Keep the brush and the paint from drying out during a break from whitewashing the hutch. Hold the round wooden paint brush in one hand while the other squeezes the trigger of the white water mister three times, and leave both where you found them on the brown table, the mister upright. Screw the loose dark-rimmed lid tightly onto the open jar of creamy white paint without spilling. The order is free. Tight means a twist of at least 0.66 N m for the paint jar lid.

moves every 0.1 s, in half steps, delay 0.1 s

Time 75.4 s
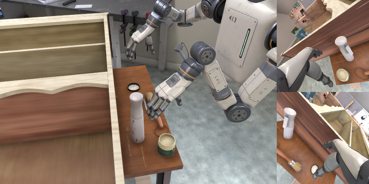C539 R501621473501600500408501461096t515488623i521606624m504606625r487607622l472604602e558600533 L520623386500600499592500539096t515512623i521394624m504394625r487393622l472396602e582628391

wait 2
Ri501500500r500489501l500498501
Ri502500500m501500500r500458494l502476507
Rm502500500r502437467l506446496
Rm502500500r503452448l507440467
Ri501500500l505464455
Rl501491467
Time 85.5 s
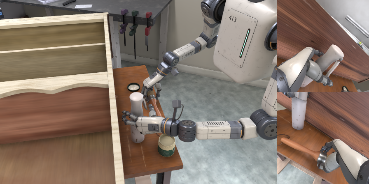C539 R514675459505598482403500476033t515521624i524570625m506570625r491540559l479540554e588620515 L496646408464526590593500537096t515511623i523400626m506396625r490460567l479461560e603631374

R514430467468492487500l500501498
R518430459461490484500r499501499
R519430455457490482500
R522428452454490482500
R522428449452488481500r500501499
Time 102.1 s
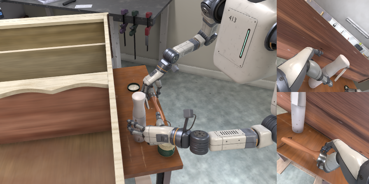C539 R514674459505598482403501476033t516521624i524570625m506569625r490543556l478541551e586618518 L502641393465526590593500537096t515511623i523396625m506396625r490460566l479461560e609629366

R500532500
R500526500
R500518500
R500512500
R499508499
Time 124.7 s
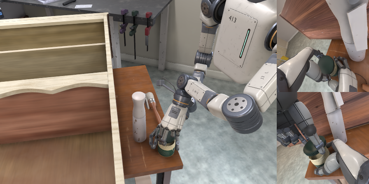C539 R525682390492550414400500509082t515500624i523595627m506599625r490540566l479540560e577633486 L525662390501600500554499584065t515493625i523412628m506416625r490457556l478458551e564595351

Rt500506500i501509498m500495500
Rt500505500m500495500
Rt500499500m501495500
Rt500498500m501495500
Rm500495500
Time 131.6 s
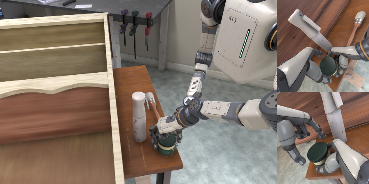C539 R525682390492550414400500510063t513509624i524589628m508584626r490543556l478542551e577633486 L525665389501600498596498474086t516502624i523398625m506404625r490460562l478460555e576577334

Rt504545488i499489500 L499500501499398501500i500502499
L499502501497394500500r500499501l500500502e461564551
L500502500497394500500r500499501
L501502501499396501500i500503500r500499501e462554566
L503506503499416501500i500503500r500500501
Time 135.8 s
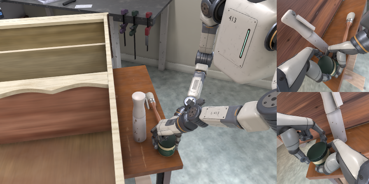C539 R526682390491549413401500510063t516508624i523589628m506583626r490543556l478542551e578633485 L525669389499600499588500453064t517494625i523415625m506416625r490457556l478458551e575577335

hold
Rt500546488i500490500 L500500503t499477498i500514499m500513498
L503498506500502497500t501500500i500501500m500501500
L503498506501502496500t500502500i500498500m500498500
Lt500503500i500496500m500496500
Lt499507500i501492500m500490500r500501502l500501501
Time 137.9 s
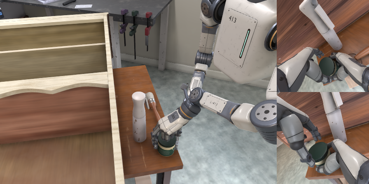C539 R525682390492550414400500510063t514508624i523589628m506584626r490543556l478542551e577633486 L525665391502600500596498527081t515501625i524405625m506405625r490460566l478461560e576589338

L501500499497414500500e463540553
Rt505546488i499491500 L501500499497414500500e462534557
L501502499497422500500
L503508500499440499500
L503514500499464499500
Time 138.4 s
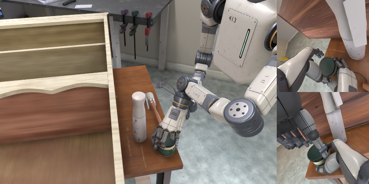C539 R525682390492550414400500510063t515508624i523590628m506583626r490543556l478542551e578633486 L526665390502600500550499586081t515501625i524405625m506405625r490460566l478461560e567600352

L500520500
L500520500500498500500t500502499
Lt500503499
hold
hold
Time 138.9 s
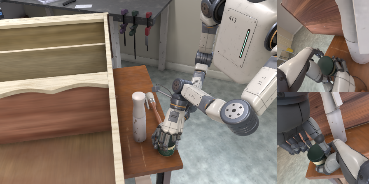C539 R526682390492549413400500510063t515508624i523590628m506583626r490543556l478542551e578633486 L526669390502600500540499591079t516499624i524405625m506405625r490460566l478461560e566604356

L500502500499502501500t499496500i499506500m500506500
Lt499495500
L500502497t499495500i500506500m500505500
L498500496499502501500t499495500i500506500m500505500
Lt499500500i500506500m500505500
L499500499499502501500i500500501m500505500
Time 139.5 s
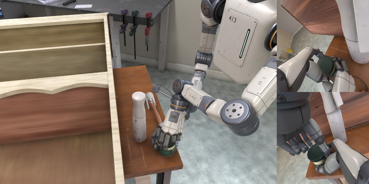C539 R525682390492550414400500510063t515508624i523590628m506583626r490543556l478542551e577633485 L526669390501600500542500591068t515495624i524412625m506412625r490460566l478461560e567604356

L500500500500504500500t500490500i500504500m500503500r500500499
L500500500500510500500t501470497i499513499m500510498r500500497l501499498
L500500500500520500500t503455491i498522497m500518496e498486487
L500500500500532500500t503452488i498524497m500521495r500500497l501500497
L497498500500556500500t503452488i498526497m500523495r500500497l500500498
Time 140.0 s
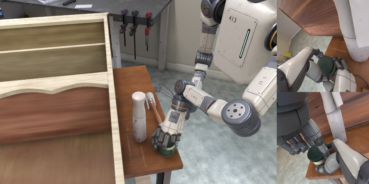C539 R525682390492550414400500510063t515508624i522590628m506583626r490543556l478542551e578633486 L526669390501600499549500587064t515493624i524414625m506415625r490460564l479460558e567602354

L497498500500580500500i498526496r500500497l500500498e519456450
L497500500501590499500t504452487r500500497l500500498
L499500501501594499500r500500497l501499498e527446446
L499498501503594500500
L499498501503590500500r500499497l500499498e522446463
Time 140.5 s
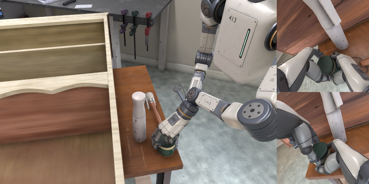C539 R525682390492550414400500510063t515508624i522590628m506583626r490543556l478542551e577633486 L525669390502600498594499533063t515493624i524414625m506415625r490460560l479460554e572591341

L499498504503574500500
Rt502546488i501491500 L499498504501554501500
L500498503501528501500r499499499l500499498
hold
L499498501501500499500
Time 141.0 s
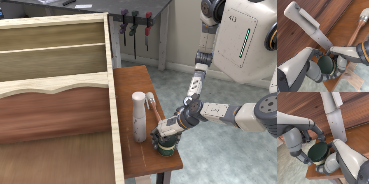C539 R525682390492550414400500510063t515508624i523590628m506583626r490543556l478542551e577633486 L525669390501600499597499474063t515493624i524414625m506415625r490459557l478459552e575581335

Lr500498499
hold
Lt503463493i498520498m500517496r500499500
Lt501487499i499507500m500506499r500501500
Lt500501500i500499500m500499500
Lt500503500i500497500m500497500r500501500
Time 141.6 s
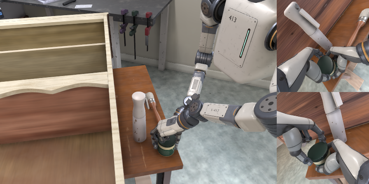C539 R525682390492549413400500510063t515508624i523590628m506583626r490543556l478542551e577633486 L525669390501600499597499474065t515494624i524414625m506415625r490458556l478458551e575581336

Lt500504500i500495500m500495500
Lt500510499i500488500m500487500r500502503l501502502
Li500493500m500492500r500501506l501502505
Lt500503500i500499500m500497500r500501505l500501504
Lt500498501m500502500l499499504
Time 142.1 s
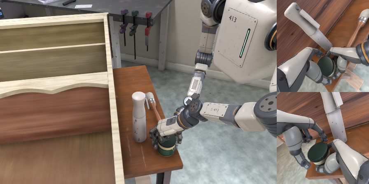C539 R525682390492550414400500510063t514508624i523590628m506583626r490543556l478542551e577633486 L525669390501600499597499474087t515505624i524403625m506403625r490460560l479460554e575581336

Lt500496501r500500502l500501504
L500498500r500500502
L500492500r500500502l501501502
L500486500500498500500r500500502
L501484499500482500500r500500502
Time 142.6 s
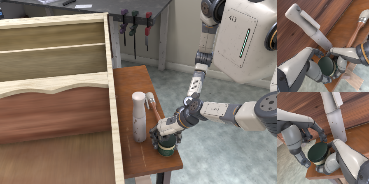C539 R525682390492550414400500510063t514508624i523590628m506584626r490543556l478542551e577633486 L525668390501600499597499474082t515502625i524405626m506405625r490460564l479461559e575580335

L500482500500462500500r500500502l500500501e497508503
L501490501499438499500e485528516
L501496501499420499500e477546531
L503500500499412501500
L501500499499412501500e467550548
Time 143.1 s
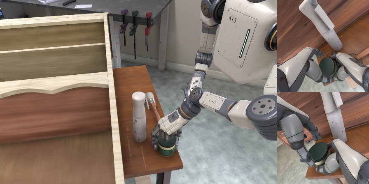C539 R525682390492550414400500510063t514508624i523590628m506584626r490543556l478542551e578633486 L525665390502600500596498526082t515502625i524405626m506405625r490460566l478461560e573586338

L501500499497412500500
L501500499497414500500
L503504500499430499500e480536546
L501510499499450499500
L500518500499474501500
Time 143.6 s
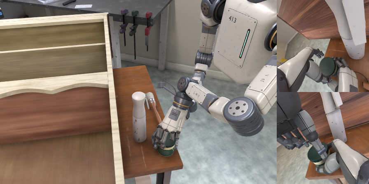C539 R525682390492549413400500510063t514508624i523590628m506584626r490543556l478542551e578633486 L526665390502600500553499585080t514501625i524405626m506405625r490460566l478461560e566598351

L500522500499492501500t502501500
L501516499
hold
Lt500503499
hold
Lt499498499i500504500m500505500
L500502500500502500500t499496500
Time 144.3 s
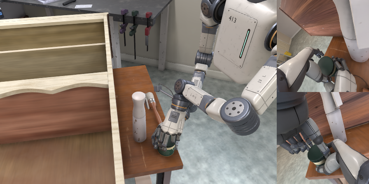C539 R525682390492549413400500510063t514509624i523590628m506584626r490543556l478542551e578633486 L526669390501600499547500588079t516499624i524406626m506406625r490460566l478461560e566601354

Lt499495500i500504500m500505500
Lt499494500i500504500m500505500
L499500499500502500500t499500500i500504500m500505500
Li500504500m500505500
Rt505546488i499491500 L499500499500502500500t500491500m500503500
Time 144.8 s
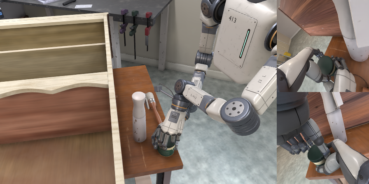C539 R525682390492549413400500510063t514509624i523590628m506584626r490543556l478542551e578633486 L526669390501600500548500588068t515495624i524412626m506413625r490460566l478461560e566601354

L500500500500506500500t501471498i499510500m500510499r500499498l501500498
L500500500500510500500t503455491i499518499m500518496r500500497l501500497
L500500500500518500500t503452488i498522498m500522495r500500497
L499500499500530500500t503453487i498524497m500524494r500500497l501500497
L499500499500554500500r500500497e508468467
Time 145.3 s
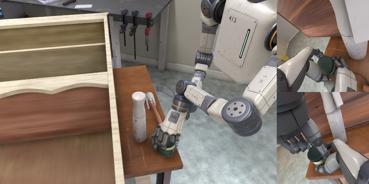C539 R525682390492550414400500510063t515508624i522590628m506583626r490543556l478542551e578633485 L526669390502600500555499583064t516492625i524413626m506414625r490460563l479461557e566600353

L497500500500576500500r500500497l500500498
L497500500503588500500r500500497l500500498
L497500500503588500500e527448449
L499500501501588501500r500499497l500499498
L499500501501586501500
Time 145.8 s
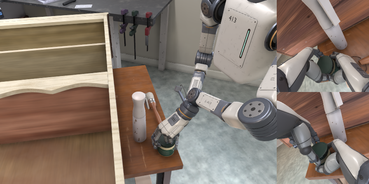C539 R525682390492550414400500510063t516509624i522590628m506583626r490543556l478542551e578633486 L525669390502600499595498530064t515492624i524413625m506414625r491460559l479461554e571590341

Rt502546488i500491500 L499498501503570500500e509452478
L499498501501550499500r499499499l500499499e504466487
L497498503500528500500
L499498501
Lr500498499l500499499
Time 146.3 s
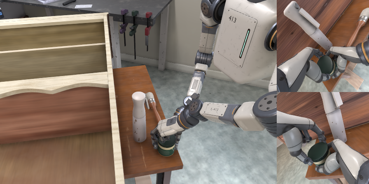C539 R525682390492550414400500510063t516509624i522590628m506583626r490543556l478542551e578633486 L525669390501600499597498474064t515492624i524413625m506414625r490459557l478459552e574581336

hold
Lt502464493i498518499m500518497r500499500
Lt500487499i499506500m500506499r500501500
Rt501546488i501491500 Lt500501500i500499500m500499500l500501501
Lt500503500i500497500m500497500r500501500
Lt500504500i500495500m500495500
Lt500511499i500488500m500488500r500501504l501502502
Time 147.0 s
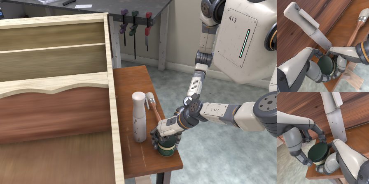C539 R525682390492550414400500510063t514509624i523590628m506583626r490543556l478542551e578633486 L525669390501600499597499474069t515496624i524412626m506412625r490458556l478459552e574581336

Li500494500m501493500l501502503
Lt500504500i500500499m501498500r500501507l501501505
Lt500498501i500503500
L500500500t500496501i500501500r500500504l501501503
L500498500r500500502l500500502
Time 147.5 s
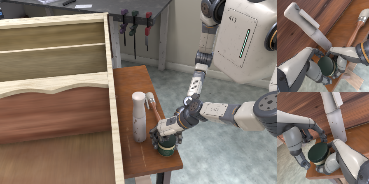C539 R525682390492550414400500510063t514509624i523590628m506584626r490543556l478542551e578633486 L525669390501600499597499474084t515504624i524405625m507404625r490460564l479461557e574580336

L500492500r500500502l500500502
L500486500501496499500
L500482500501482499500
L500484500500462500500
L501492499500438500500
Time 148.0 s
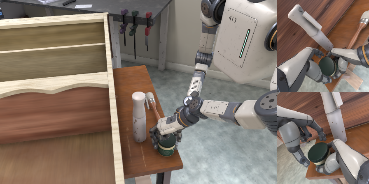C539 R525682390492550414400500510063t514509624i523590628m506584626r490543556l478542551e578633486 L525666390502600500598498480082t515502625i524405625m507405626r490460566l479461559e575579335

L501498499499420501500e480546528
L501500501497412500500
L500500500499412499500
L501500499499412499500e467546554
L501500499497416500500
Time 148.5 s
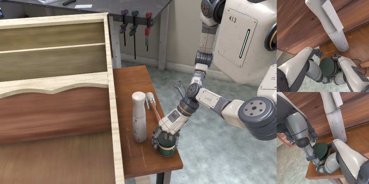C539 R525682390492550414400500510063t514509624i523590628m506584626r490543556l478542551e578633486 L525665390502600500586498550082t515502625i524405625m507405626r490460566l479461559e570592343

L501504499497428500500
L501512499499448499500
L501518499500474500500
L500520500e496506510
L500514500
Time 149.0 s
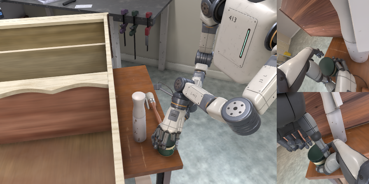C539 R525682390492549413400500510063t514509624i523590628m506584626r490543556l478542551e577633486 L525667390501600500546499589081t515501625i524405625m507405626r490460566l479461559e566601354

L501506501t500501499
Lt500502499
Rt504546488i500491500
Lt499495500i500505500m500505500
L500502500497500500500
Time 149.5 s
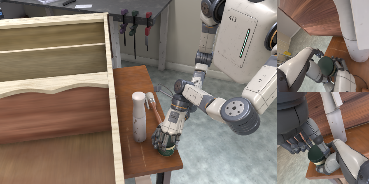C539 R525682390492549413400500510063t514509624i523590628m506584626r490543556l478542551e578633486 L525669390501600500546499589079t516499624i524405625m507405626r490460566l479461559e566601354

L501502499497502500500t499495500i500504500m500505500
Lt499500500i500505500m500505500
Lt500501500m500505500
L499502499499502501500i500505500m500505500
Li500499500m500505500
